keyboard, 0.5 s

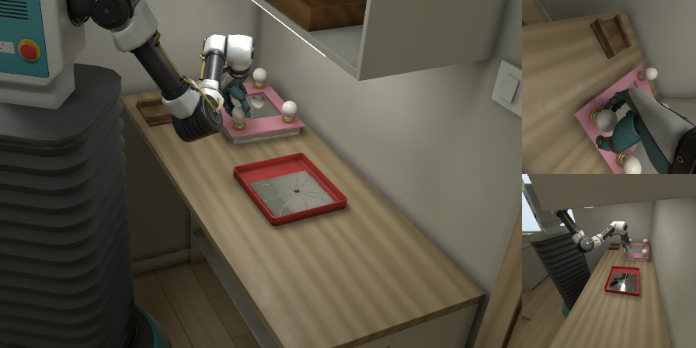R -7 939 1737, 40 91 -9, -58 33 74, 54, tips 15 12 124, 24 81 125, 6 82 125, -10 40 65, -21 38 59. Base. Camera 1033, 3 55 83, 100 -6 0

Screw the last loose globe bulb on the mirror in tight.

> d1 r1 w2 k7 e4 j6 x30 thumb 1 16 -2 index -1 -11 -1 middle 0 -10 -1 ring 0 0 -1 little 0 1 -1
